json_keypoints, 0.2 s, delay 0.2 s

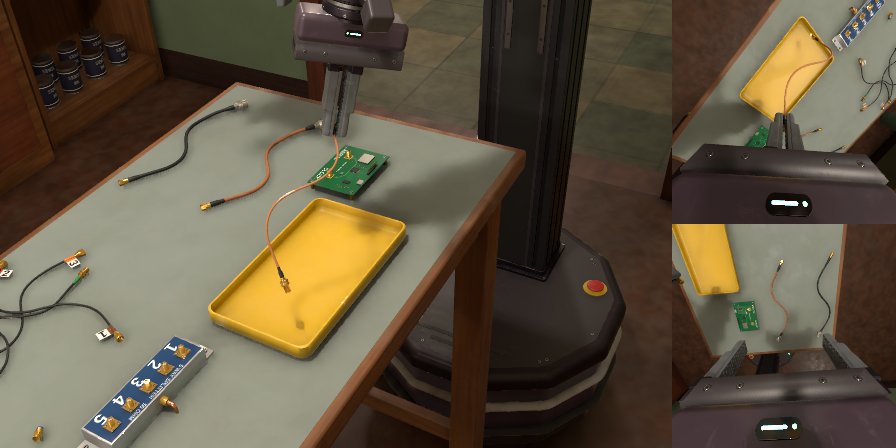R 461 -187 247, 0 0 -100, 0 -100 0, 110. L 570 2 163, 23 -11 -97, 58 -78 23, 4. Camera 1187 408 599, -65 -44 -61, -51 86 -7
{"right": {"points": [461.2, -187.5, 367.3, 461.0, -122.4, 247.4, 460.8, -252.4, 247.3]}, "left": {"points": [541.7, 15.6, 278.4, 576.7, -7.1, 165.3, 562.9, 11.6, 159.8]}}

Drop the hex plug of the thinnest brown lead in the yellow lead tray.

{"right": {"points": [461.0, -187.4, 367.4, 460.8, -122.3, 247.5, 460.7, -252.3, 247.3]}, "left": {"points": [541.6, 14.8, 237.4, 575.6, -6.4, 123.8, 564.0, 9.3, 119.2]}}
